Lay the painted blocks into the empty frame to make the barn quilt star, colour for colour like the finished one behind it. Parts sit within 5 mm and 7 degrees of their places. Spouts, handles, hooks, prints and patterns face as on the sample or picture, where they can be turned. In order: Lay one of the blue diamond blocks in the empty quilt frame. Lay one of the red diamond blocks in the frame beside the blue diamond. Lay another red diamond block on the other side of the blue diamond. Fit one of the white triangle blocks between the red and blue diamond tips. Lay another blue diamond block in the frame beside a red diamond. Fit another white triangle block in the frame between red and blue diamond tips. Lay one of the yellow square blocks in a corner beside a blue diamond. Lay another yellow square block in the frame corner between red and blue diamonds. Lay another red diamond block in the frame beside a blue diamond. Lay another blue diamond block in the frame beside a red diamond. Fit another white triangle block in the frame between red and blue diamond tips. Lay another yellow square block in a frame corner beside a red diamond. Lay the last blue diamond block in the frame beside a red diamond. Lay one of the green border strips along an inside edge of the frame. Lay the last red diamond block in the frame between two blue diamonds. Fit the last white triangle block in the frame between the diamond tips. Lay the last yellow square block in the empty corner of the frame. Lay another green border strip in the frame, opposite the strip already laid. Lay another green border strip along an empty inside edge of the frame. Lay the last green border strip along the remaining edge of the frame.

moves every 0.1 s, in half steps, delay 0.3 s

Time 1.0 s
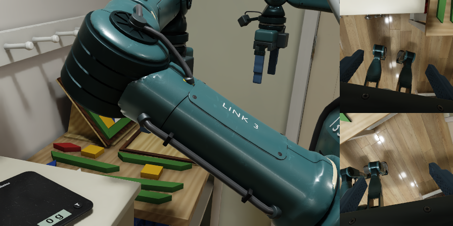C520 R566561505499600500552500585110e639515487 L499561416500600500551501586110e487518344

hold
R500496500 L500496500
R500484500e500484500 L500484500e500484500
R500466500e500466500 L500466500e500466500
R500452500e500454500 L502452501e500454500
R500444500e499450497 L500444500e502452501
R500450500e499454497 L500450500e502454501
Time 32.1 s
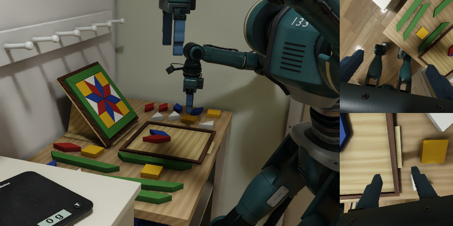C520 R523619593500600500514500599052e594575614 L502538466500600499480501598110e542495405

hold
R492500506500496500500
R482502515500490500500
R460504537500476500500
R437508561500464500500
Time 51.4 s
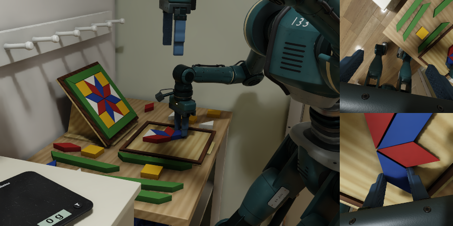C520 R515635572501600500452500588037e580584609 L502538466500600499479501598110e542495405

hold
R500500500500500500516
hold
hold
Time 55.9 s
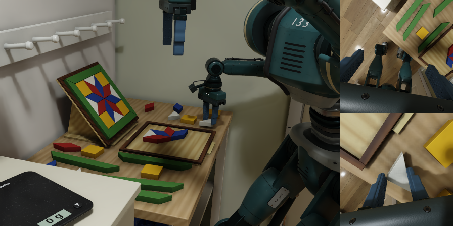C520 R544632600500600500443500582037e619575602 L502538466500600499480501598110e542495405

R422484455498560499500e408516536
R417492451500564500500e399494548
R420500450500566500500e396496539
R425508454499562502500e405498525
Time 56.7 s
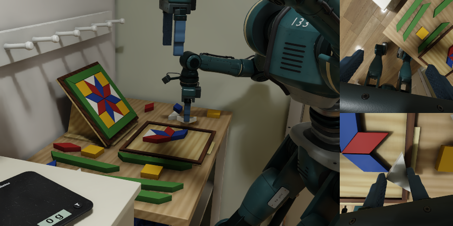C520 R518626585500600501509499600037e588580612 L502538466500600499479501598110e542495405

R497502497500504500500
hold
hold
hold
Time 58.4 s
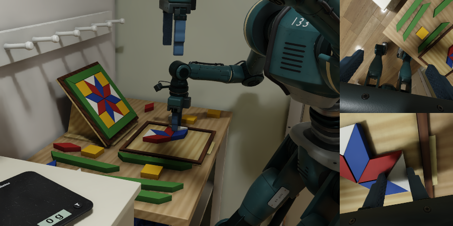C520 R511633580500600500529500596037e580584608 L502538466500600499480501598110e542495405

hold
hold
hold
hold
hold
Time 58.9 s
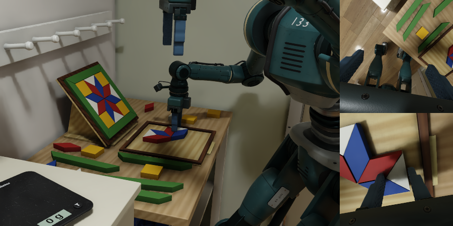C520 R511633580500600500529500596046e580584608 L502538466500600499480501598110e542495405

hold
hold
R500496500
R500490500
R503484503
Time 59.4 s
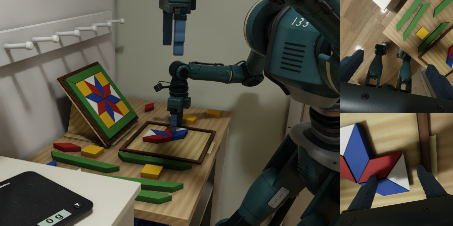C520 R511633580500600500529500596070e580584608 L502538466500600499480501598110e542495405

R509478511
R526476534500498500500
R547478560500496500500
R565486583500496500500
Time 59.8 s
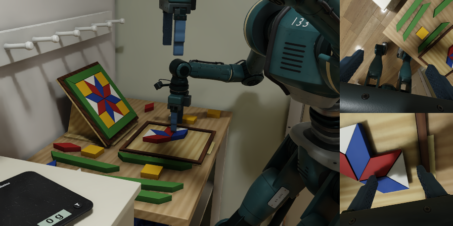C520 R512631580500600500529500596070e580584609 L502538466500600499480501598110e542495405

R577492598500496500500
R580498607501494498500
R581504610
R579508609503496499500e579482472
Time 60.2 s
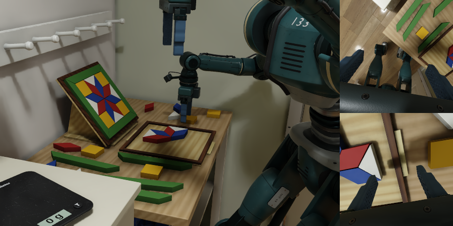C520 R522627594500600499527501596070e592579612 L502538466500600499480501598110e542495405

R582512608502496501500e566498461
R576518601502496501500e546516457
R565526588501496498500e527520465
R547530562501496498500e513512479
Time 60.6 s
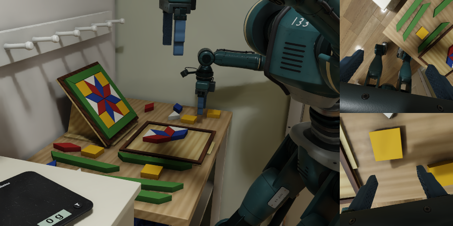C520 R539627617500600500523500597070e612573608 L502538466500600499480501598110e542495405

R528532537
R511528516
R503520505
R498512499
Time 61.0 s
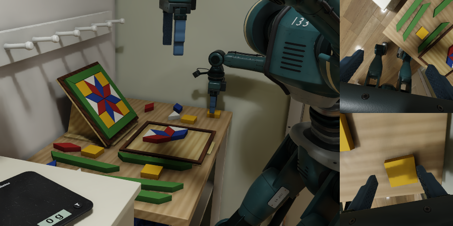C520 R552633633500600499521501598070e619575601 L502538466500600499480501598110e542494405

R498506499
hold
hold
hold
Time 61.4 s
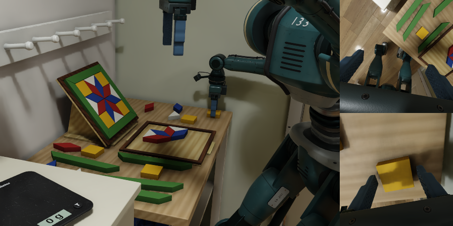C520 R553636634501600500520500598070e619576601 L502538466500600499480501598110e542495405

R500500500500500500480
hold
hold
hold
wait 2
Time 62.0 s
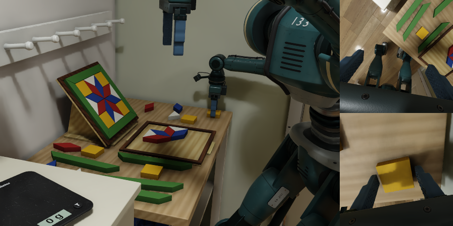C520 R553637634501600500521500598060e619576601 L502538466500600499479501598110e542494405

R500492500
R500478500
R497468495
R494464485
R485466463500502500500
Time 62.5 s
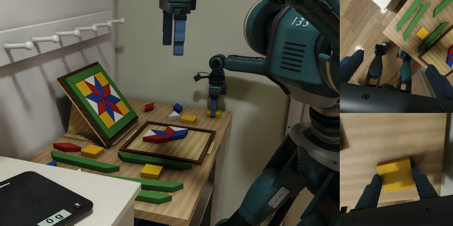C520 R553636634501600500521500598053e619576601 L502538466500600499480501598110e542494405

R473472430
R461480402500504500500
R452486387
R450490380498506499500
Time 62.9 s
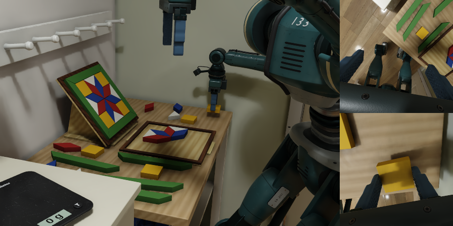C520 R551629631500600500521500598053e620575601 L502538466500600499480501598110e542494405

R450496380498506499500
R448500379499506502500e446522516
R446504378499504502500e433504536
R454508387498504499500e424496544
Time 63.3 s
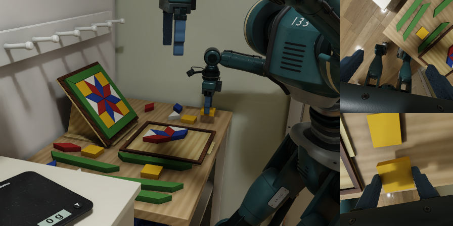C520 R542626609501600500524499597053e615580600 L502538466500600499479501598110e542494405

R461512402498504499500e419492540
R471514429e437500523
R482512458497502501500e464506507
R492508480
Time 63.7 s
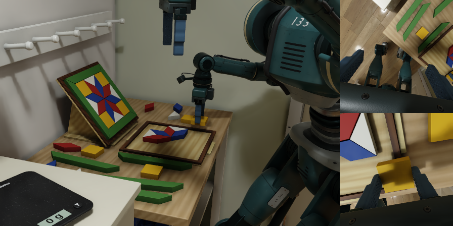C520 R531626584501600501527499596053e602582606 L502538466500600499480501598110e542494405

hold
R498502499
hold
hold
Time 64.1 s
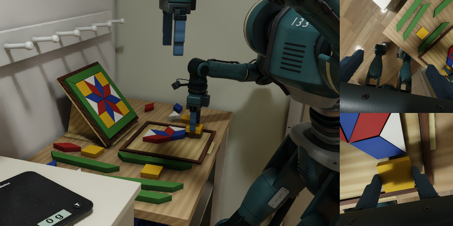C520 R527629573500600500529500596053e593583609 L502538466500600499479501598110e542495405

R500504500
R500508500
R500514500
R500518500
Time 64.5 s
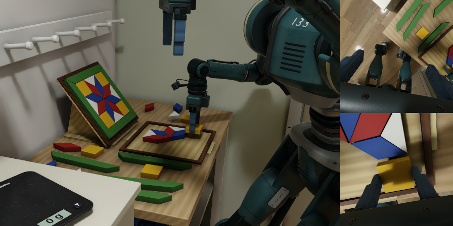C520 R527629573500600500529500596053e592583608 L502538466500600499480501598110e542495405

R499520502
R499522502
R497516501
R498510499
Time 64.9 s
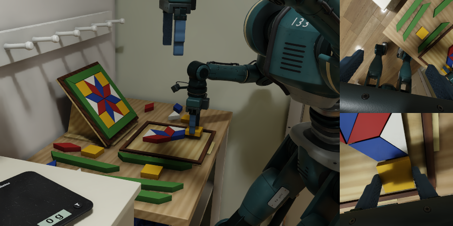C520 R527632573500600500529500596053e593583608 L502538466500600499480501598110e542495405

hold
hold
hold
R500500500500500500516
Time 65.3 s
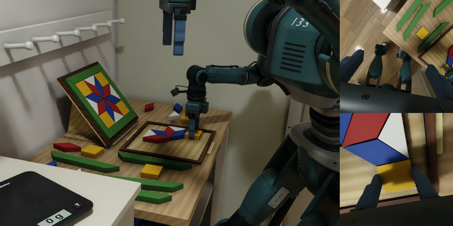C520 R527635573500600500529500596053e593584607 L502538466500600499480501598110e542495405

hold
hold
hold
R500498500
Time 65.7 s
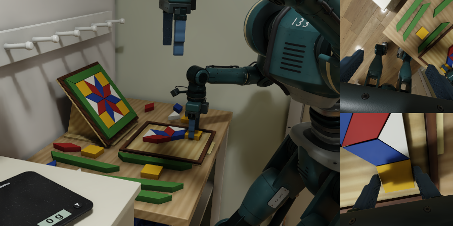C520 R527635573501600500529500596063e593584607 L502538466500600499480501598110e542495405

R500492500
R500484506
R501476517
R500472544
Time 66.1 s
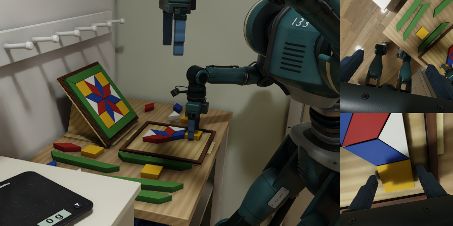C520 R527635573500600500529500596069e593584607 L502538466500600499480501598110e542495405

R498472582500502500500
R496480613500504500500
R494492631500504500500
R494508631500504500500
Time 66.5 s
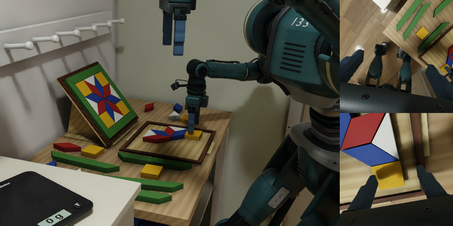C520 R526630580500600500529500596069e594581609 L502538466500600499480501598110e542495405

R493522616502504501500
R495530585
R498532550
R499528523
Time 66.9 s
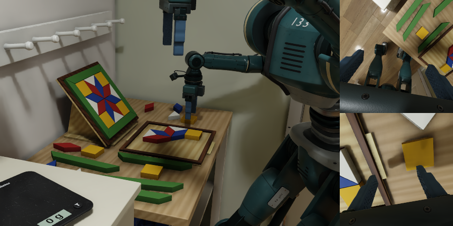C520 R525629606500600499532501595069e600575612 L502538466500600499480501598110e542495405

R500520506500502500500
R500512500
hold
hold
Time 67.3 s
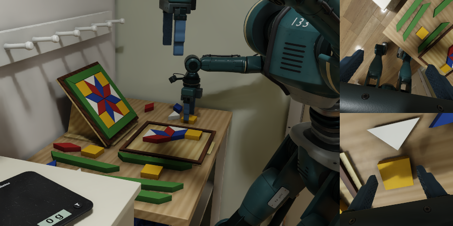C520 R525635616500600500533500594069e600575612 L502538466500600499479501598110e542495405

hold
R500500500500500500481
hold
hold
hold
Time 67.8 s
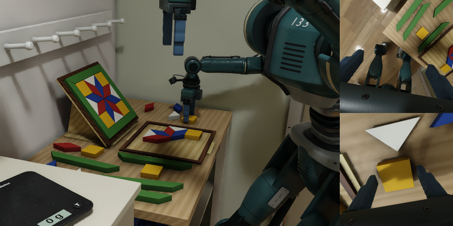C520 R525636615500600500533500594069e600576612 L502538466500600499480501598110e542495405

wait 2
R500492500
R500478500
R497468497
R492462491
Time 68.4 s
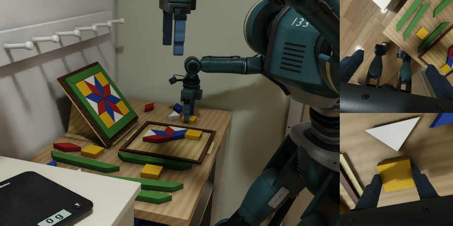C520 R525636616500600500533500594053e600576612 L502538466500600499480501598110e542495405

R477466475501498498500
R456470456
R439478437500498500500
R430484426499496502500
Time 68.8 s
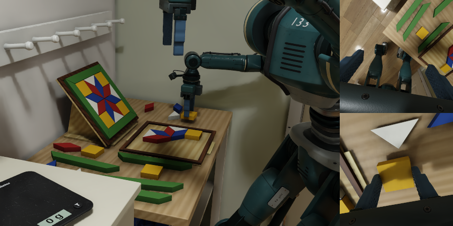C520 R524630615500600500533500594053e599574613 L502538466500600499480501598110e542495405

R425492422
R423500421500496500500
R429508428
R439514437497498501500
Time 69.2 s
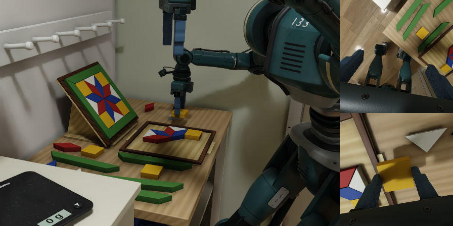C520 R513625603501600500532499595053e586574616 L502538466500600499479501598110e542495405

R455516453497498501500
R472512470
R488508485
hold
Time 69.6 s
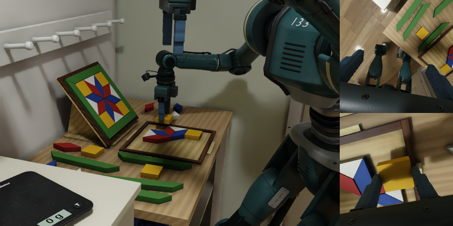C520 R498626588501600501530499596053e568576614 L502538466500600499480501598110e542495405

hold
R500500500
hold
R500502500
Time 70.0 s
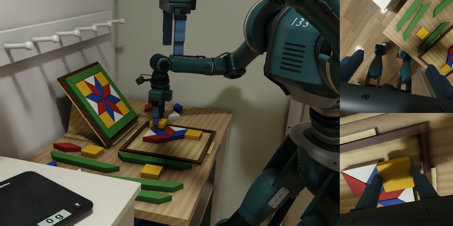C520 R494628584501600500529500596053e564579612 L502538466500600499480501598110e542495405

R500506500
R502512501
R502516501
R501516498
R499512496
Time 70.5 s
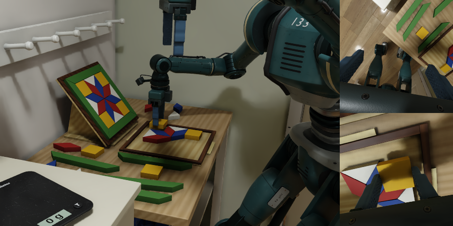C520 R494629584501600500529500596053e564579611 L502538466500600499480501598110e542495405

R499508496
R501506498
R502506501
R502504501
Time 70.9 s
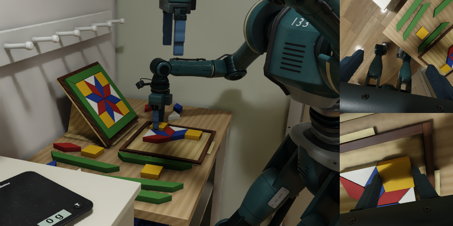C520 R494632583501600500529500596053e564580611 L502538466500600499480501598110e542495405

hold
hold
R500500500500500500510
R500500500500500500508
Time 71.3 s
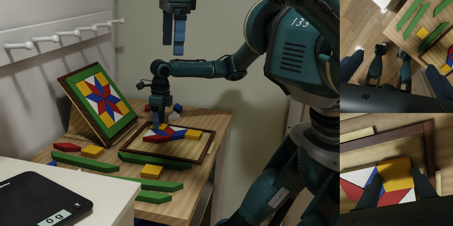C520 R495633583501600500529500596053e564580610 L502538466500600499479501598110e542495405

hold
hold
R500496500
R500492500
R499484504500496500500
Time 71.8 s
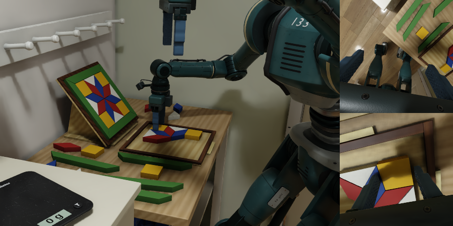C520 R495633583501600500529500596061e564580610 L502538466500600499480501598110e542495405

R497476514500492500500
R493474540500482500500
R488478572500466500500
R481484599500450500500
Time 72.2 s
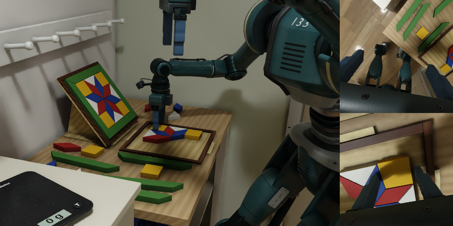C520 R495632583501600500528500596061e564580611 L502538466500600499480501598110e542495405

R478492615500442500500
R477498623500438500500
R478502628499438502500
R478506628499438502500
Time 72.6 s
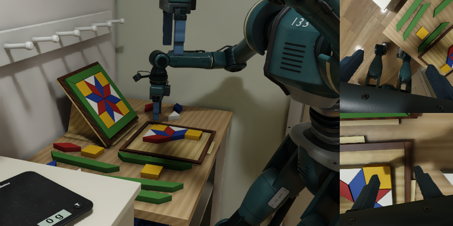C520 R492627597501600500505500600061e564571616 L502538466500600499480501598110e542495405

R479510626502436501500
R477516617502440501500
R480524603502448501500
R485530575502462501500
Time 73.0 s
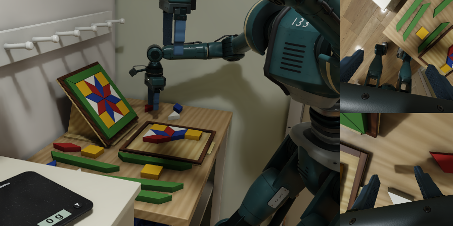C520 R488627623500600499462501593061e562563620 L502538466500600499480501598110e542495405

R492532542502478501500
R496526518502490501500
R498520506
R497512501
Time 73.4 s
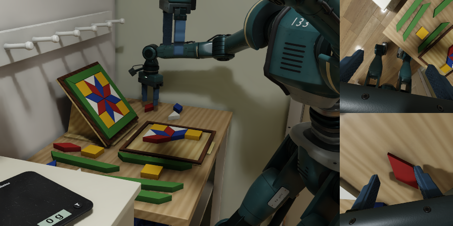C520 R484631644500600498432501573061e552564617 L502538466500600499480501598110e542495405

hold
hold
hold
R500500500501500498472
